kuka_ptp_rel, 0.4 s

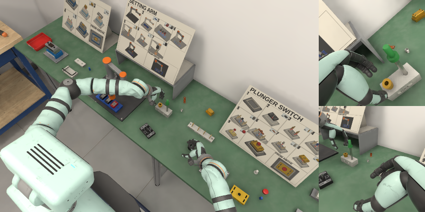R joints 41 65 -40 114 94 -47 59, 460 -132 145, -17 67 -73, 97 25 0, 35, tips 13 7 105, 12 72 106, 5 36 62. L joints 72 49 -70 86 72 -67 82, 604 144 99, 0 -14 -99, -100 0 0, 38, tips 13 -14 104, 20 -65 105, 5 -64 105. Torso joints 319. Base. Camera 96 -277 1089, 41 34 -85, 63 -78 0

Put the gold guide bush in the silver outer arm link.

R: PTP_REL {A1 -0.03, A2 0.06, A3 0.02, A4 0.12, A5 -0.08, A6 0.02, A7 0.10}
R: GRIP(35.0)
L: PTP_REL {A1 -2.22, A2 -3.76, A3 -0.49, A4 -5.92, A5 -3.36, A6 4.14, A7 -2.81}
L: GRIP(38.0)
